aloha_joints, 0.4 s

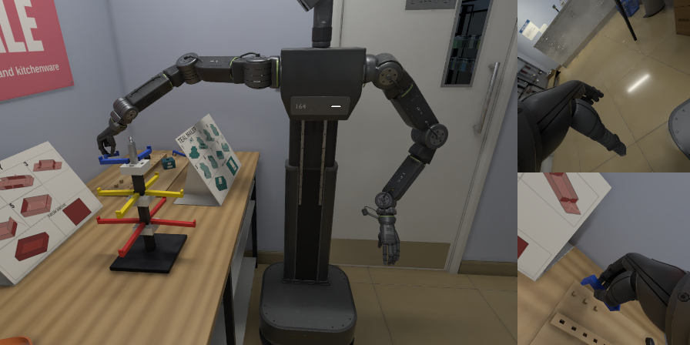R joints 83 121 -114 74 64 -39 65, 85 -807 981, -1 0 -100, -2 -100 0, 8, tips 13 30 104, 18 50 106, 3 49 106, -8 34 55, -18 33 50. L joints -14 46 -67 82 -59 -39 123, 170 268 622, 0 0 -100, -100 0 0, 81, tips 13 10 103, 18 -89 104, 3 -90 105, -11 -90 102, -24 -88 86. Torso joints 823. Base. Camera 1180 -105 1386, -91 -9 -39, -9 100 -2
[-0.245, 0.804, -1.173, 1.429, -1.023, -0.686, 2.149, 1.00, 0.013, 0.010, 0.103, 0.018, -0.089, 0.104, 0.003, -0.090, 0.105, -0.011, -0.090, 0.102, -0.024, -0.088, 0.086, 1.453, 2.108, -1.998, 1.283, 1.125, -0.676, 1.140, 0.09, 0.013, 0.030, 0.104, 0.018, 0.050, 0.106, 0.003, 0.049, 0.106, -0.008, 0.034, 0.055, -0.018, 0.033, 0.050, 0.823, 0.000, 0.000, 0.000]

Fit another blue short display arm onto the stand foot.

[-0.247, 0.804, -1.173, 1.429, -1.026, -0.687, 2.152, 1.00, 0.013, 0.010, 0.103, 0.018, -0.089, 0.104, 0.003, -0.089, 0.105, -0.011, -0.090, 0.102, -0.024, -0.088, 0.086, 1.452, 2.111, -1.996, 1.286, 1.124, -0.676, 1.140, 0.00, 0.013, 0.040, 0.101, 0.017, 0.045, 0.104, 0.003, 0.044, 0.103, -0.008, 0.034, 0.056, -0.018, 0.033, 0.050, 0.823, 0.116, 0.001, 0.000]
